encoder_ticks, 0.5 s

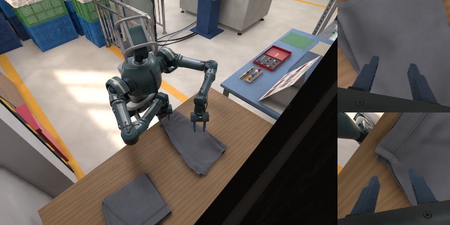R joints 81 28 -86 132 84 -95 -38, 279 -61 904, -1 1 -100, 62 78 0, 49. L joints 89 26 -93 96 79 -67 25, 515 20 913, 27 -27 -93, -73 -68 -2, 49. Torso joints 355. Base. Camera 905 -603 1945, -47 44 -76, 72 69 -5
2967,2370,1073,3550,3004,970,1612,49,3063,2347,987,3139,2948,1290,2328,49,355,0,0,2048

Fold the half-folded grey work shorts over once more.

2951,2379,1075,3567,3001,965,1815,52,3088,2453,966,3313,3010,1237,2251,52,354,0,0,2048
